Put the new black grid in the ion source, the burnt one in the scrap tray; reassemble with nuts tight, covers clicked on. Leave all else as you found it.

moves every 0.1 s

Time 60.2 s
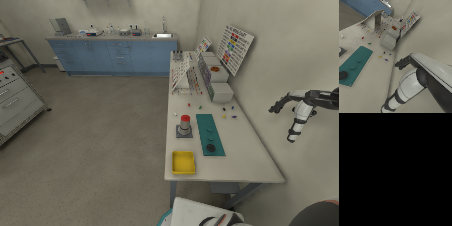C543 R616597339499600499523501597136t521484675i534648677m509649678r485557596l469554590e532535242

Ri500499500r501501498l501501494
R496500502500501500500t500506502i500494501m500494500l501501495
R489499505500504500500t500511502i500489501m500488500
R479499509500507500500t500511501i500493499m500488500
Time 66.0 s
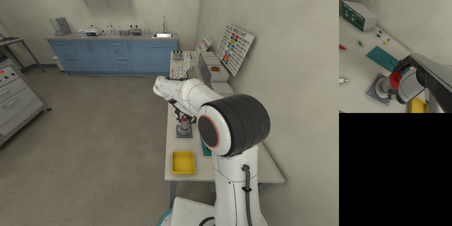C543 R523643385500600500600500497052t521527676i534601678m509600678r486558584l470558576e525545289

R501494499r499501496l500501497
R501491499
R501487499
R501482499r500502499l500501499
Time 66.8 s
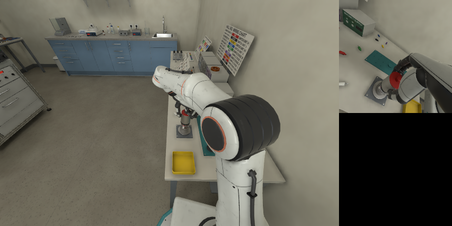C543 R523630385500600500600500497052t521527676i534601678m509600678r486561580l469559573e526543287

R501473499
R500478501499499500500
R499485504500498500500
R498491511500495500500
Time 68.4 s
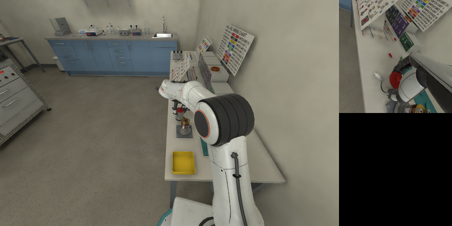C543 R516654415500600499573501568052t521528676i534601678m509600678r485561580l469560573e525550298

R501510499
R501505498
hold
R500499499
hold
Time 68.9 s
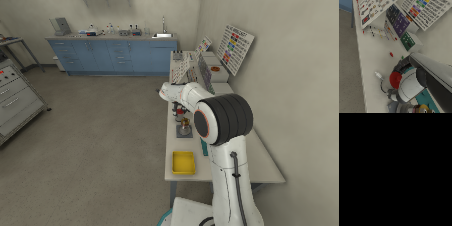C543 R516656415500600500573500568053t521526676i534601678m509600678r485561580l469560573e525550298

Rt502520496i499489498m500491497
R501499499t501507499i500496499m500497499
Rt500499500i500501500m500501500
Rt500499500i500502500
Rt500499500i500502500m500502500
Rt500498500i500502500m500502500
Rt500495500i500506500m500508500r500499502l500499502
Rt500490500i500511500m500513500r500500505l500500504
Ri500512500m500513500r500498505l500498505
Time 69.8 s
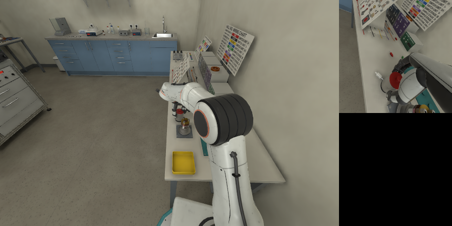C543 R516656415500600500573500568068t521520677i534609678m509609678r485560582l468559574e525550298

Rt500495500r501496506l502497508
Rt500499500r501497506
Rr500498505l501500504
Rl500500503
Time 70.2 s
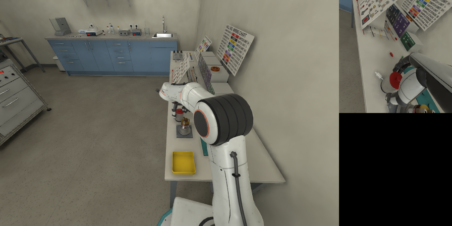C543 R516656415500600500573500568080t521515677i534617678m509617678r486557590l470556582e525550298

Rr500500503
R501497499r500500503
R501490499
R501482499r500501502
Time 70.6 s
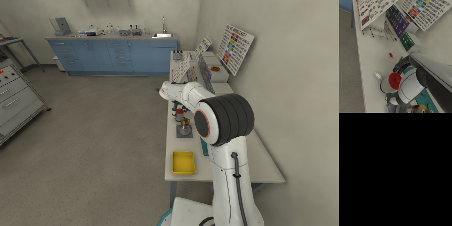C543 R516654415500600500573500568080t521515677i534617678m509617678r486556593l469556584e525550298

R500475498
R501472497500499500500
R503470493500494500500
R506471487500489499500
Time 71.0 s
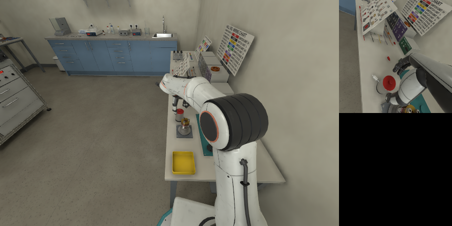C543 R517642413500600500569500573080t521515677i534617678m509617678r486557594l469556584e527547293

R509478479501485499500
R510487476501485500500
R507494483501490500500
hold
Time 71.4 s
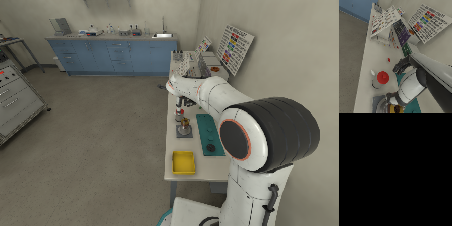C543 R520637407501600502554498584080t521515677i534617678m509617678r486557594l469556584e532540280

hold
R501499499
hold
Rt500497501i498505501m499493498
Rt500488502i495515502m498474485
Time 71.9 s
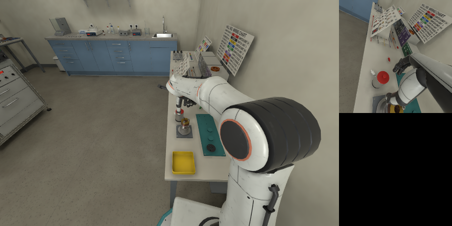C543 R520637406501600502555498584081t521515677i534618678m509616677r486557594l469556584e532540280

Rt500477500i492523500m498455461
Rt501474498i492520499m500455444
Rt501481497i497515497m499473449
Rt500491498i497510497m501489468
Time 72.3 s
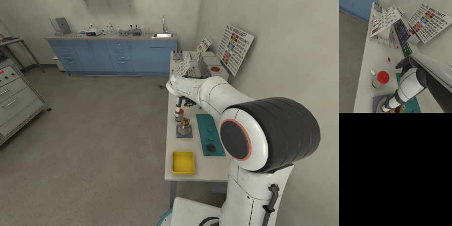C543 R520637406501600501555498584096t522486676i526644678m507564620r486557594l469556584e532540280

Ri496505498
Rm501500494
hold
hold
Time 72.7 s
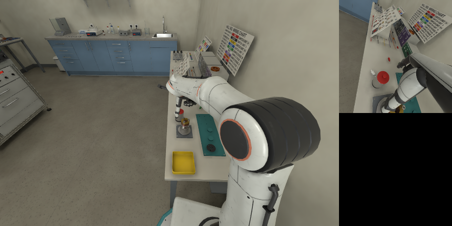C543 R520637406501600501555498584100t521484675i522649676m509562606r486557594l469556584e532540280

R502494495500497500500t500502501i499491502
R504489490500494500500t500507501i499485502
R507489482501489500500t500512501i500483501
R509493475501485500500t500514501i500488500
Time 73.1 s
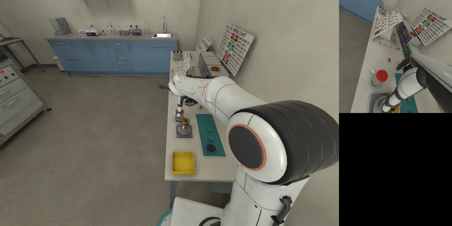C543 R521634403501600502547498588087t521490676i521634678m509562605r486557594l469556584e535538274

R514496465501480500500i500489500
R516499458501477500500i500487500
R515505462501479500500t500502498i500488500
R511509473501483500500t500508499i500488496
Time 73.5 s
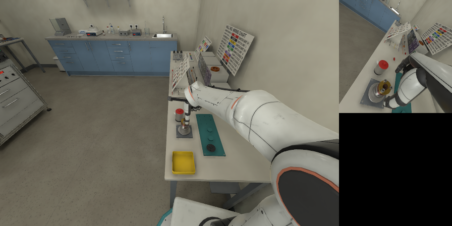C543 R526635388501600504517496598068t522501677i521618678m509562605r486557594l469556584e540534256

R507513485500488500500t500511500i500488487
R504513493500492500500t500512500i502488481
R502509497t500512500i502489483
Rt500511496i502490491
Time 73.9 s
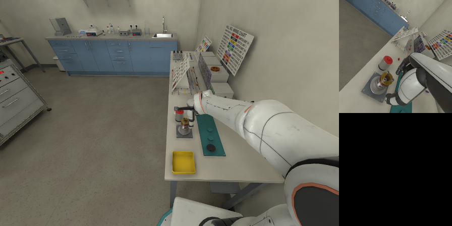C543 R528640383501600505503495600046t522515677i523601659m509562605r486557594l469556584e541534253

Rt500510492i501490498
Rt500511484i501489500
R500499500500499500500t501511482i500495500
Rt502510486i501494499
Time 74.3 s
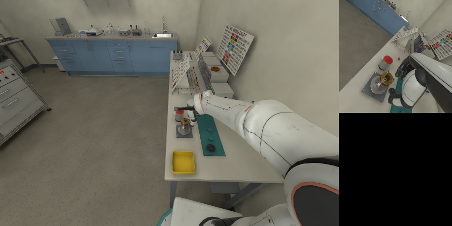C543 R528640383500600505503495600024t522530661i525590657m509562605r486557594l469556584e541534253

Rt502509493
Rt501508498
Rt501506500
Rt501504500i500499500
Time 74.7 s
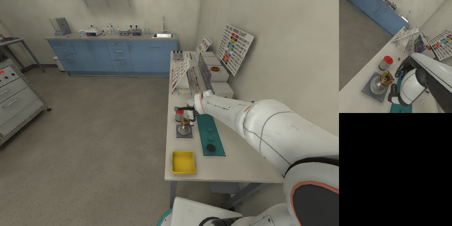C543 R528640383500600505503495600013t524540655i525587656m509562605r486557594l469556584e541534253

Rt500503500
Rt500504500
Rt500504500
Rt500502499i500498499r500500499
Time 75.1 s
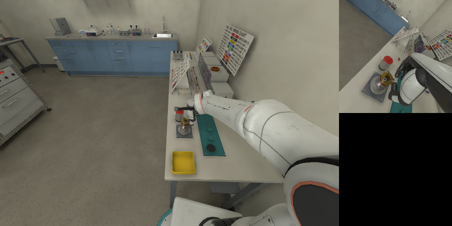C543 R528640383500600505503495600008t525545655i525587656m509562605r486557594l469556584e541534253

Rt500505498i501493498m500500497r500500497l501500498
Rt500500499i500499500m500500501r499500500l501499500
Rt500505499i500496499m500500498r500500498l501500499
Rt500500501i499504501m500500502r500500502l500500502
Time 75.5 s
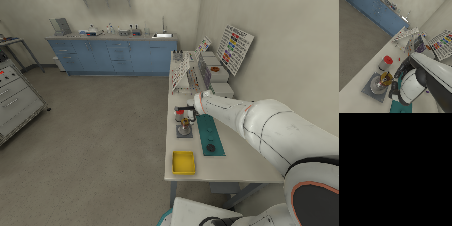C543 R528640383500600505503495600004t525548653i526584656m509562604r486557593l470555584e541534253

Rt500500501r500500501l500500501
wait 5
R500500499
hold
hold
